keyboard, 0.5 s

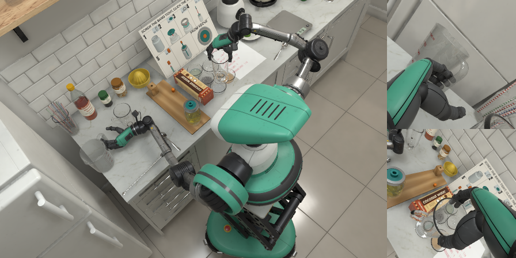R -5 1038 978, 0 100 0, -95 0 32, 73, tips 15 5 125, 23 94 126, 7 93 125, -10 43 56, -22 42 50. L -586 1239 729, -97 11 22, 23 5 97, 51, tips 15 -5 125, 21 -72 126, 4 -71 125, -13 -72 121, -27 -74 109. Base. Camera 2229, -11 85 51, 99 12 0

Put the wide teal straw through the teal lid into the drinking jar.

R> x15 L> a4 f1 w3 ring 0 2 0
